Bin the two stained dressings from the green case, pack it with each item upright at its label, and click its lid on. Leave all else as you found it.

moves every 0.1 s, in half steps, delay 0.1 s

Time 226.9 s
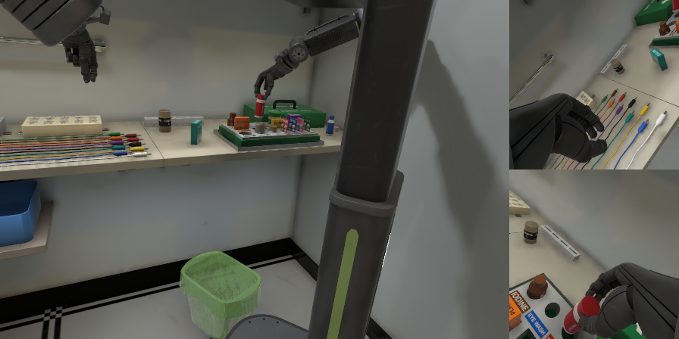C519 R507538554481597487434497575023t512520604i520555606m505555605r491535547l482535543e593460519 L402520452500600500522500403009t513472604i520450605m505450605r492466555l482467550e437486362

hold
hold
hold
hold
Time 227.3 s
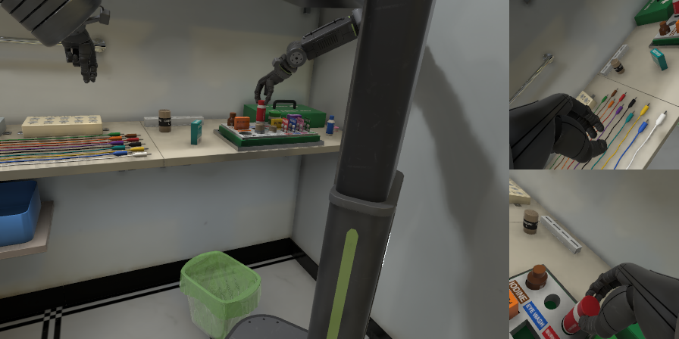C519 R508542555484598486434500575023t512520604i520555606m505555605r491535547l482535543e591461521 L402520452500600500522500403009t513472604i520450605m505450605r492466555l482467550e437486362

hold
R499498496
hold
hold
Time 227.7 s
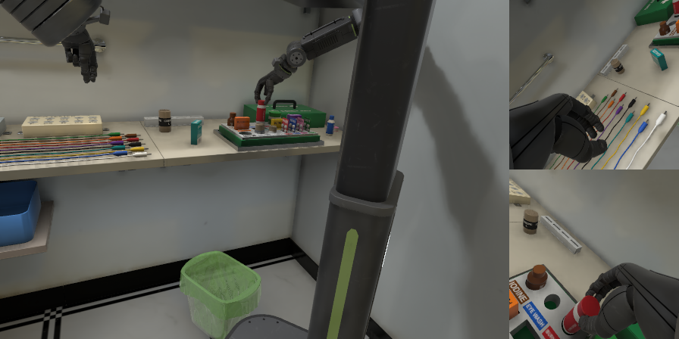C519 R508542555484598486434500575023t512520604i520555606m505555605r491535547l482535543e591461521 L402520452500600500522500403009t513472604i520450605m505450605r492466555l482467550e437486362

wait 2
R499498498501500497500
R497500499500500496500
R497504499
R499508498
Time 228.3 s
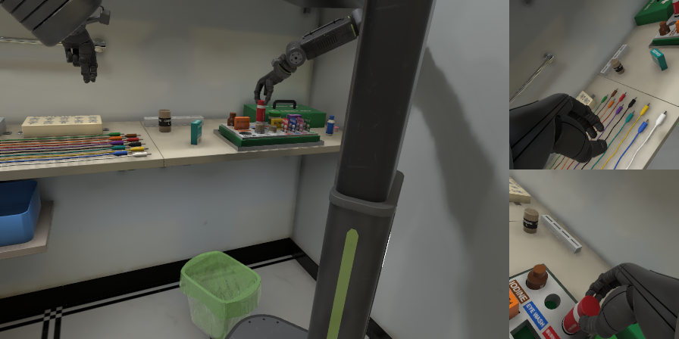C519 R507542554486598487434501575023t512520604i520555606m505555605r491535547l482535543e591461521 L402520452500600500522500403009t513472604i520450605m505450605r492466555l482467550e437486362

R501510497
R501510497
R501510497
R501510497
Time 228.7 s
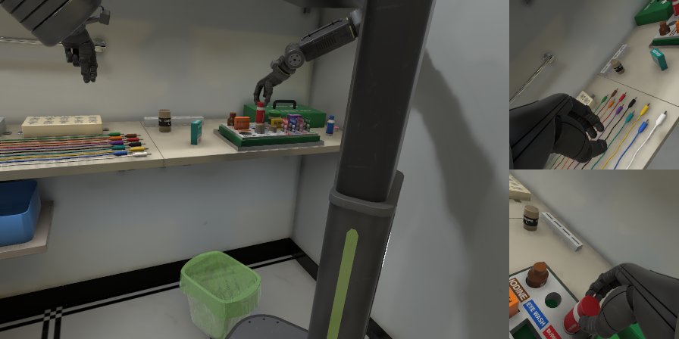C519 R507544555486598486434501575023t512520604i520555606m505555605r491535547l482535543e590462521 L402520452500600500522500403009t513472604i520450605m505450605r492466555l482467550e437486362

R501510497
R501510497
R501510497
R501512497
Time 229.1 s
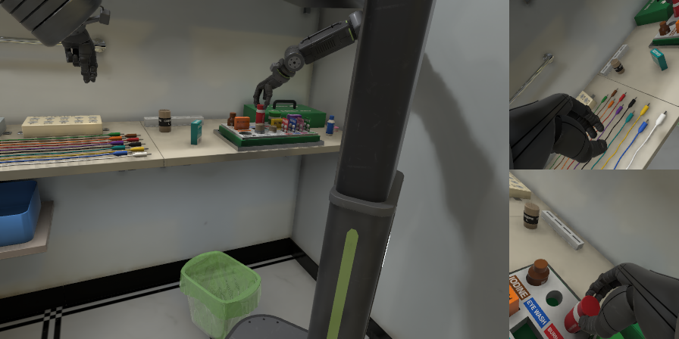C519 R507546555486598486434501575023t512520604i520555606m505555605r491535547l482535543e589464521 L402520452500600500522500403009t513472604i520450605m505450605r492466555l482467550e437486362

R501512497
R501510497
R501510497
R501510497
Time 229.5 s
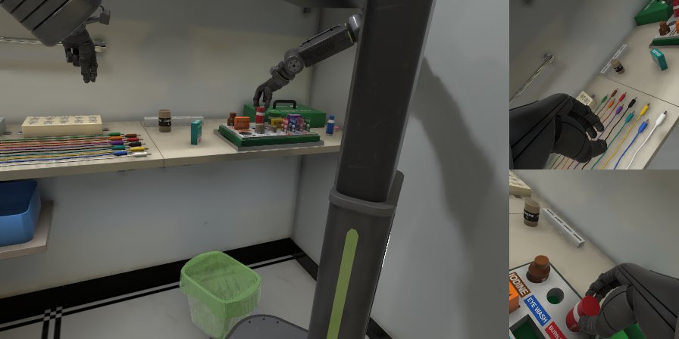C519 R507548555486598486434501575023t512520604i520555606m505555605r491535547l482535543e589466520 L402520452500600500522500403009t513472604i520450605m505450605r492466555l482467550e437486362

R501510497
R501512497
R499510498
R499510498
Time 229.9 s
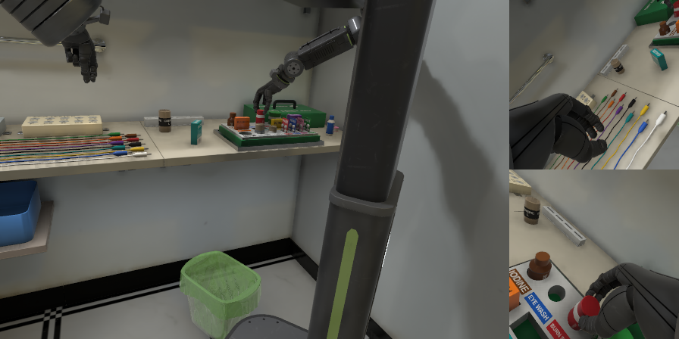C519 R507551554486598486434501575023t512520604i520555606m505555605r491535547l482535543e588467520 L402520452500600500522500403009t513472604i520450605m505450605r492466555l482467550e437486362

hold
R501502497
R501498497
hold
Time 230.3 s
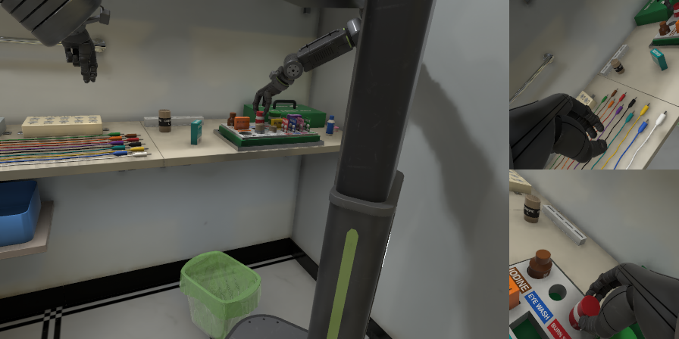C519 R507552554486598486434501575023t512520604i520555606m505555605r491535547l482535543e588469520 L402520452500600500522500403009t513472604i520450605m505450605r492466555l482467550e437486362

Rt502512497r500501500
hold
hold
hold
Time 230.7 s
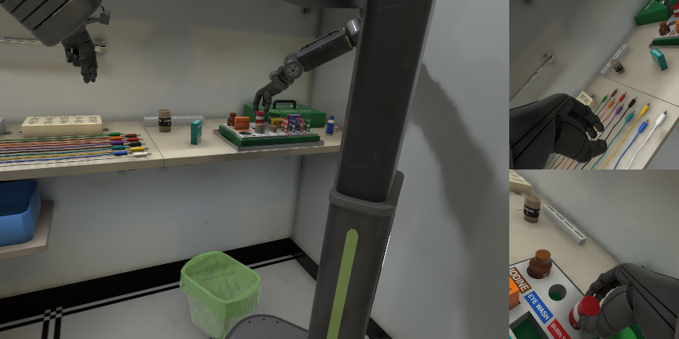C519 R507552555486598486434501575023t513520604i520555606m505555605r491536547l482535543e588468520 L402520452500600500522500403009t513472604i520450605m505450605r492466555l482467550e437486362

R501496497t501508498i500497499m500496499
Rt500502500i500499500m500499500
Rt500499500i500501500m500501500
Rt500499500i500501500m500501500
Rt500498500i500502500m500502500
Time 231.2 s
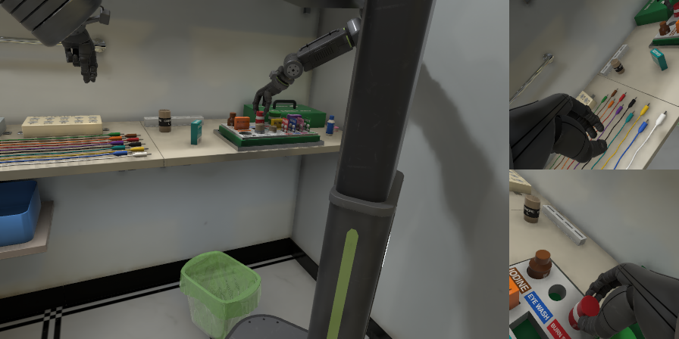C519 R507552555486598486434501575025t513519605i520556606m505556606r491536547l482535543e588468520 L402520452500600500522500403009t513472604i520450605m505450605r492466555l482467550e437486362

R501492497t500498500i500503500m500503500
R499470496502498499500t500494500i500508500m500508500r500500501l500500501
R490448495502496499500t500489500i499512500m500512500r500499504l500498504
R456442491504490499500t500485500i499516500m500516500r500499503l500499503
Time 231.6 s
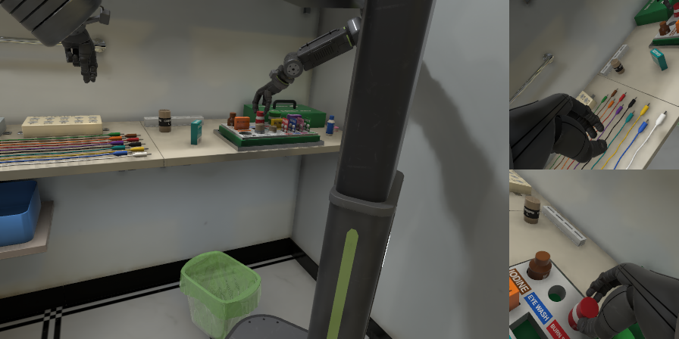C519 R507550554486598487434501575032t512516605i521560606m505560606r491536547l482535543e588467520 L402520452500600500522500403009t513472604i520450605m505450605r492466555l482467550e437486362

R418450487505484496500t500485500i500515500m500515500r500499505l501498504
R387464484507480495500t500491499i500510499m500510499r500499504l501499503
R375476481507480495500r500499504
R373484480507480497500t500499500r500500502
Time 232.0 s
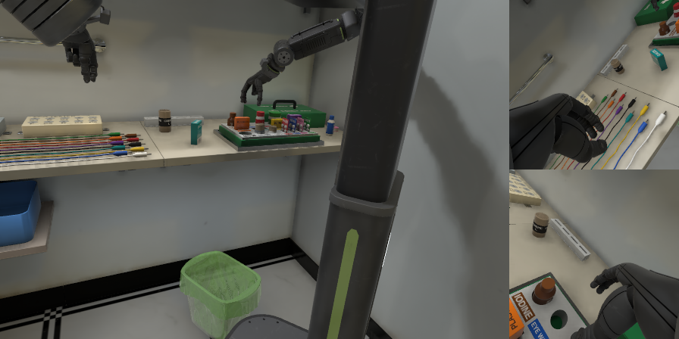C519 R495542553489599488428501570066t512500605i520578606m505578606r492534553l482533548e582466525 L403520452500600500522500403009t513472604i520450605m505450605r492466555l482467550e437486362

R372488478506480498500l500500501
R370488479506478498500r500500501l500500501
R369486477506478498500
R367486478507478497500
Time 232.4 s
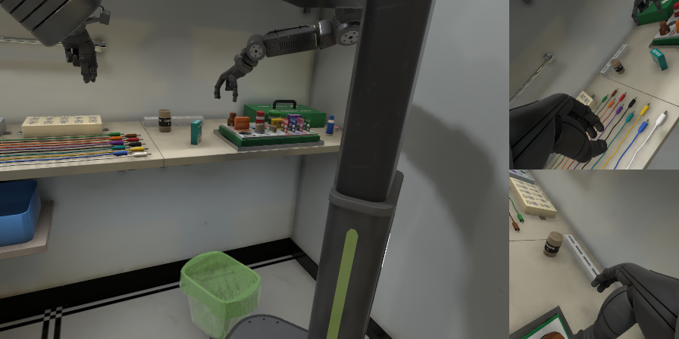C519 R472540550493599491420500560068t512499605i520580605m505579605r492534555l482533549e566477527 L402520452500600500522500403009t513472604i520450605m505450605r492466555l482467550e437486362

R369488477507480497500
R369488477507480497500
R372488478507480497500
R372494478507480497500
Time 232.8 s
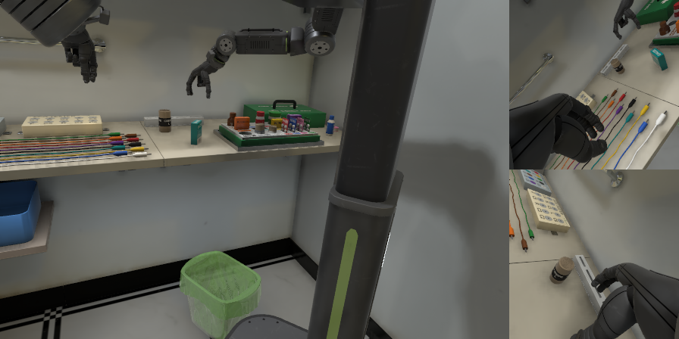C519 R449538546497600494413500550068t512499605i520580605m505579605r492534555l482533550e545485526 L402520452500600500522500403009t513472604i520450605m505450605r492466555l482467550e437486362

R379504480507478497500
R404532483507480497500
R437556488507482497500
R471550492506488500500
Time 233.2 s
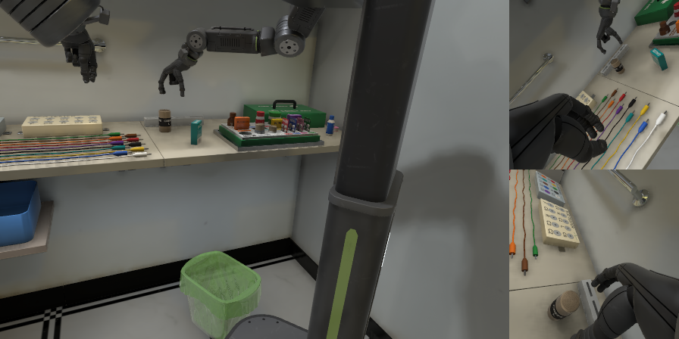C519 R427539543500600498407501538068t512499605i520580605m505579605r492534555l482533550e523487522 L402520452500600500523500403009t513472604i520450605m505450605r492466555l482467550e437486362

R492528497
R502510499501498502500
hold
hold
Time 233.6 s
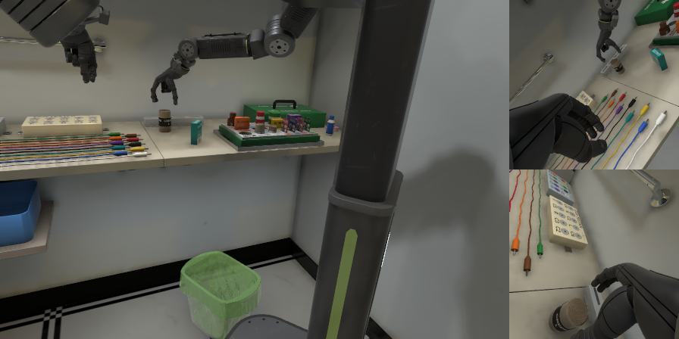C519 R423545542500600501405500532068t512499605i520580605m505579605r492534555l482533550e517487519 L402520452500600500522500403009t513472604i520450605m505450605r492466555l482467550e437486362

R502520499t500502500i500496500m500497500
R499540498t500508500i500490500m500491500
R499554498t500511500i500487500m500488500
R499552498t500511500i500487500m500488500
